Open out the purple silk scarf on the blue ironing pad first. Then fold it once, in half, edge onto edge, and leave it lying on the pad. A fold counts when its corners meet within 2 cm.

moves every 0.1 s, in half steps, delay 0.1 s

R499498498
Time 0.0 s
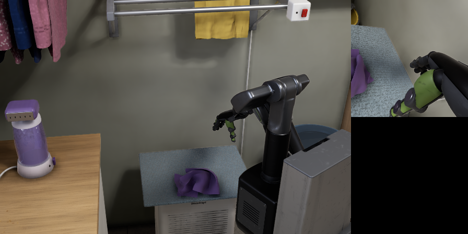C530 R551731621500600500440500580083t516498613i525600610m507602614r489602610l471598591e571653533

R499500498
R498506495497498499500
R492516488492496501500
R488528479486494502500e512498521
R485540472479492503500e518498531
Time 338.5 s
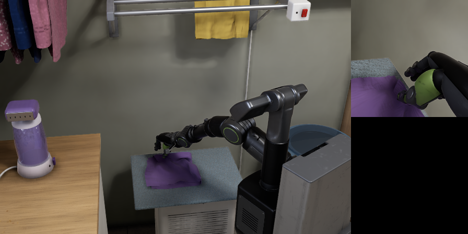C530 R486762634480596521444472578034t516524614i525573614m507576614r488546564l474544558e555684556

R556498424504466500500
R566502418503466501500
R572504415500468500500
R575506414498470501500
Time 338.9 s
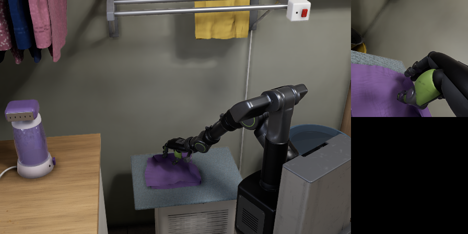C530 R497761618474595520425468557034t516524614i525573614m507576614r488546564l474544558e569672559

R575508414498470501500
R574508416501470502500
R568508421501472502500
R555508438498478501500
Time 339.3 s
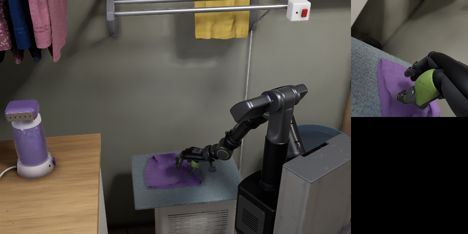C530 R512762600469594515415466540034t516524614i525573614m507576614r488546564l474544558e585666560

R543508454497484499500
R525506478
R509502491
hold
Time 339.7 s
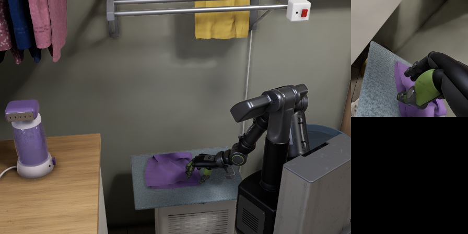C530 R520763590467594511411465529034t516524614i525573614m507576614r488546564l474544558e594664561

hold
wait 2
R500502500
hold
R500500500
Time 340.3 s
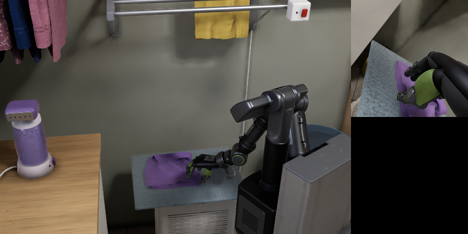C530 R521764590467594510411466529034t516524614i525573614m507576614r488546564l474544558e595664561

hold
hold
Re521508512
Re545518528
Re559528535
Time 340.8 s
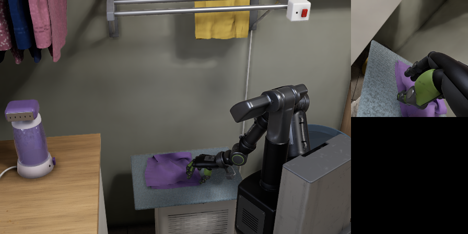C530 R521764590468594510411466529034t516524614i525573614m507576614r488546564l474544558e596665562

Re558530531
Re554532528
Re546532523
Re542532521
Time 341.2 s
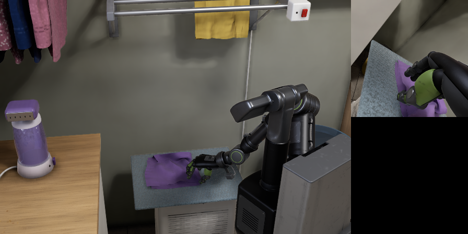C530 R521764590468594510411466530034t516524614i525573614m507576614r488546564l474544558e607671568

Re537530519
Re533530516
Re530528513
Re527528512
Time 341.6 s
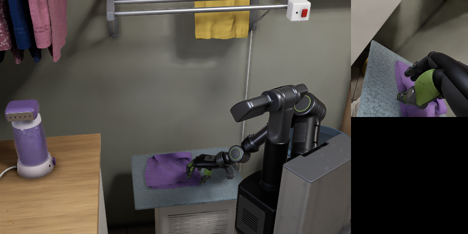C530 R521764590467594510411466530034t516524614i525573614m507576614r488546564l474544558e615677572

R494500501e517524512
R472502510500506500500e476508515
R445504520502514499500e432492515
R421506525502522499500
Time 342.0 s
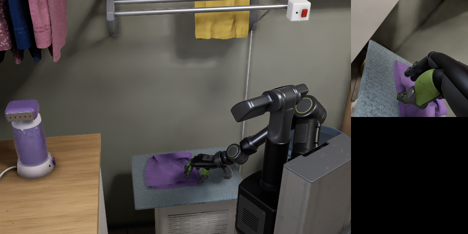C530 R517764591468594511412466532034t516524614i525573614m507576614r488546564l474544558e616681575

R409506528500524500500
R402506531500526500500
R400506532501526502500
R400504532503526501500
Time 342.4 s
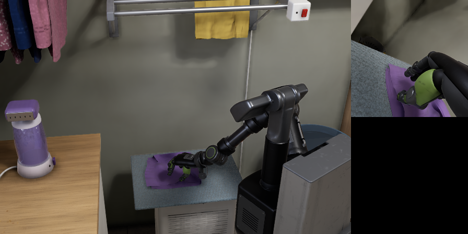C530 R499766598471594516418467546034t516524614i525573614m507576614r488546564l474544558e594678575

R402504531503526501500
R405504532503526501500
R408506530503526501500
R426510525503520501500e419536457
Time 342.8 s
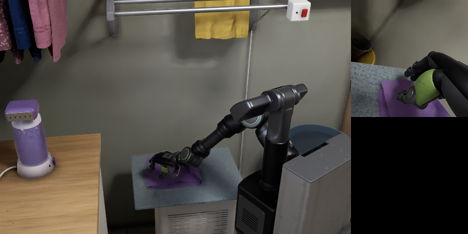C530 R480767604474594521428466560034t516524614i525573614m507576614r488546564l474544558e569680567

R443514519501514502500e442540473
R467524515e471540498
R484528507e484536509
R495524504e494526511
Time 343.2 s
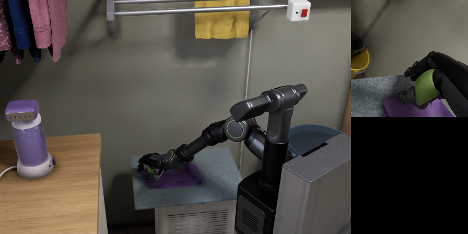C530 R470771608476594523433467566034t516524614i525573614m507576614r488546564l474544558e557688562

R499516503e497516508
R500512500e498512505
R502512499e498510505
Re499506503
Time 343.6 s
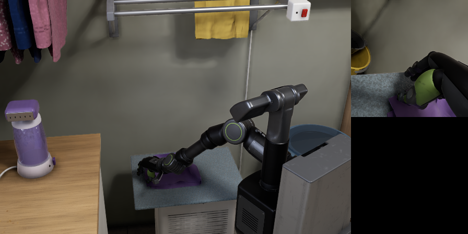C530 R469775608476594524433466566034t516524614i525573614m507576614r488546564l474544558e556692563

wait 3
R499498498
hold
hold
R504498494502502499500
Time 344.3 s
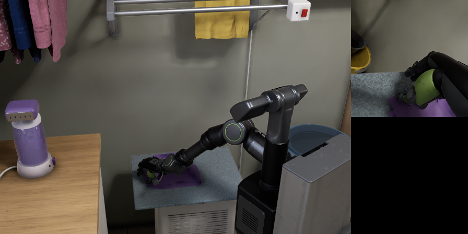C530 R469776608476594524433466566034t516524614i525573614m507576614r488546564l474544558e556693564

R504498489
R505498487
R505498487
R505498487
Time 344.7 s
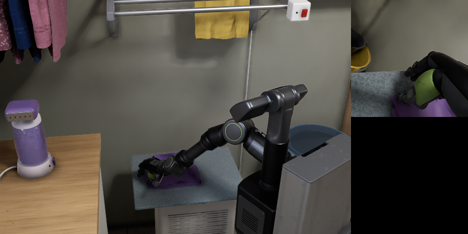C530 R470776607476594525433466566034t516524614i525573614m507576614r488546564l474544558e555692563

R505498487
hold
R503498497
hold
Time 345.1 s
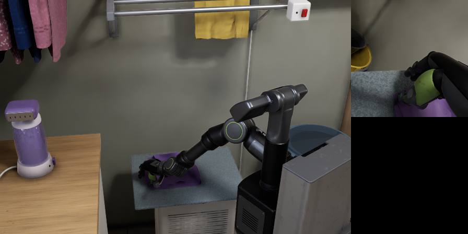C530 R471776605476594525433466566034t516524614i525573614m507576614r488546564l474544558e556691563

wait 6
R501480497t500499500i500504500m500502500
R501462497t500497500i500507500m500504500
R511452500500496500500i500506500
R525458502499490498500
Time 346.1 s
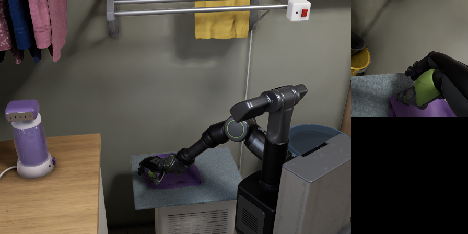C530 R471772605476594525433465566038t516523614i525576614m507578615r488546564l474544558e557688562

R550466508499480498500
R570478510497470499500t500499500
R588484511497464499500
R594486510497460499500
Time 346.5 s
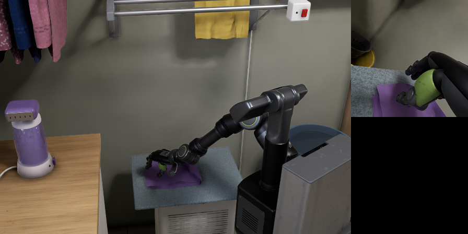C530 R482766606473594520424467555041t516521614i525578614m507580615r488546564l474544558e568681567

R597488511497458497500
R593488513498458496500
R579494510499460492500
R564498511499462487500
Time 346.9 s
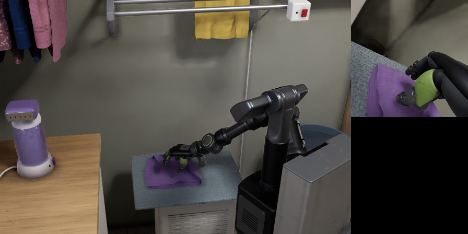C530 R498763608471595512412468535041t516521614i525578614m507580615r488546564l474544558e595683578

R553502511499462483500
R546504510499462483500
R543506509499462483500e513510505
R543504509499464483500e504508505
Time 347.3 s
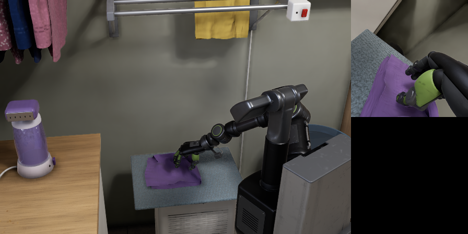C530 R511764610479598503403479507041t516521614i525578614m507580615r488546564l474544558e606687580

R542504510499464483500e498508505
R538504507500464485500e496512506
R531508506499470487500e492512506
R523512503500478489500
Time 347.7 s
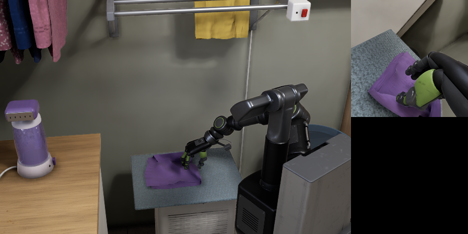C530 R520765612489599499402489482041t516521614i525578614m507580615r488546564l474544558e606689581

R513526501499488494500
R506536499501494497500
R504538498
R502528499
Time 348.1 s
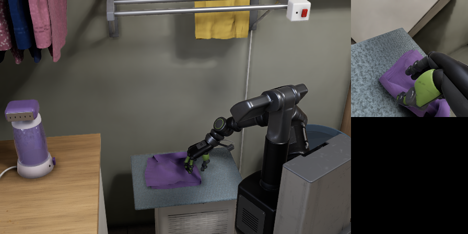C530 R522770613493600498404493474041t516521614i525578614m507580615r488546564l474544558e604692583

R500524500
R499522498
hold
R499502498
